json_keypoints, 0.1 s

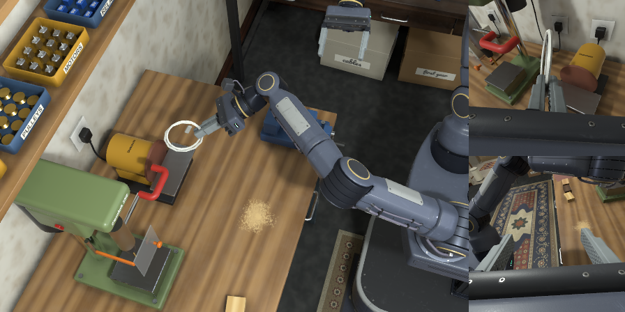R 444 -119 377, -7 92 -39, 99 2 -13, 94. L 740 170 298, 73 54 -42, 48 -84 -26, 5. Camera 312 827 1444, 24 -46 -86, -94 -33 -8
{"right": {"points": [452.3, -229.7, 423.3, 387.5, -120.4, 384.2, 500.6, -118.2, 369.7]}, "left": {"points": [653.0, 104.7, 347.9, 746.3, 159.6, 294.7, 734.5, 180.2, 301.0]}}

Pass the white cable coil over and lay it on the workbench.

{"right": {"points": [463.6, -214.7, 420.7, 405.1, -106.4, 373.6, 512.8, -110.2, 357.3]}, "left": {"points": [639.1, 111.6, 346.0, 734.4, 158.6, 289.4, 727.6, 176.1, 296.1]}}
